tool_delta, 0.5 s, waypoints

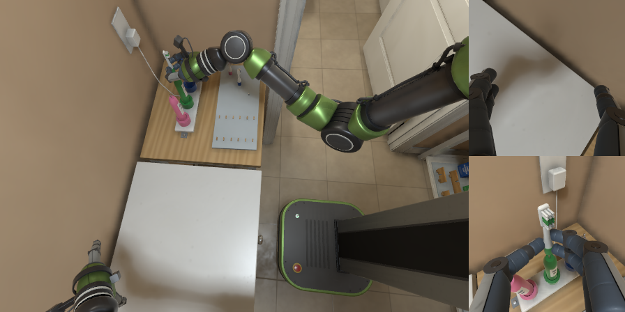R -224 540 493, -74 48 47, 53 -1 85, 5, tips 0 -10 144, 12 10 146, -12 12 146. L -344 593 -73, -39 92 7, -39 -24 89, 126, tips 0 75 145, 12 -74 147, -12 -74 147. Base. Camera 761, -6 93 35, 100 7 0

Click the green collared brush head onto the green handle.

R496500501495503504495t500520489i500484492m500481491 L500500500500500500500 B500500500
